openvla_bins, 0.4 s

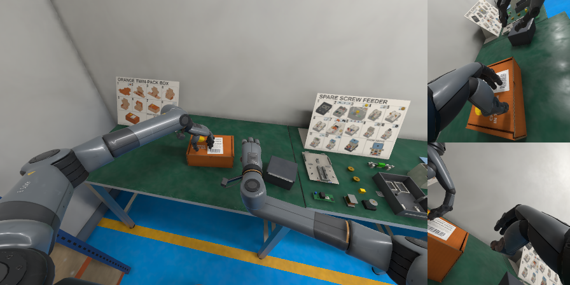R 131 30 655, 11 -6 99, 10 -99 -7, 25, tips 17 26 124, 25 67 124, 6 68 125, -14 68 121. L -49 20 745, 2 74 67, -92 27 -27, 45, tips 17 -16 123, 26 -77 125, 6 -78 125, -15 -78 121. Base. Head 9 43. Camera 1443, 0 -73 -68

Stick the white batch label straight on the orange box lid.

128 128 128 128 128 128 67 128 128 128 128 128 128 128 128 128 128 128 128 55 96 119 136 112 106 119 128 128 128 128 128 128 128 128 128 128 128 128 128 128 128 128 128
